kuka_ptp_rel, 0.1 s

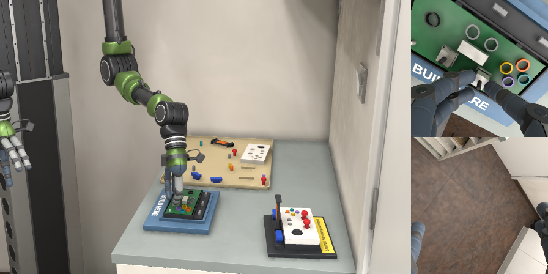R joints 0 -35 130 0 -99 0, 310 -221 1003, 58 0 -82, 82 0 58, 126, tips 0 -75 146, 12 74 147, -12 74 147. L joints -6 -1 86 14 -52 160, 492 153 891, -9 -1 -100, 93 -37 -8, 10, tips 0 14 146, 12 -13 147, -12 -13 146. Torso joints 823. Base. Camera 1600 -653 1534, -73 61 -32, 64 77 0

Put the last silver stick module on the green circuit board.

L: PTP_REL {A1 -0.03, A2 0.03, A3 -0.24, A4 0.02, A5 0.22, A6 -0.03}
L: GRIP(0.0)
